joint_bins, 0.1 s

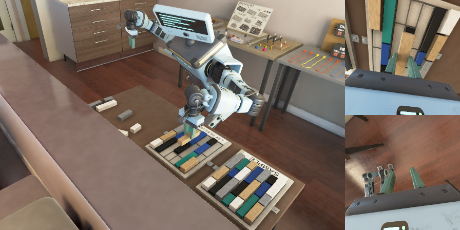R joints 160 86 -93 120 -71 115 -142, 364 -437 166, 0 1 -100, 0 -100 -1, 41. L joints 134 81 -84 98 93 -105 32, 457 520 91, 0 0 -100, 27 -96 0, 28. Torso joints 269. Base. Camera 996 1269 842, -42 -70 -58, -88 47 6

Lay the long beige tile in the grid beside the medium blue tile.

128 128 128 128 128 128 128 94 126 129 128 124 126 130 123 50 128 128 128 128
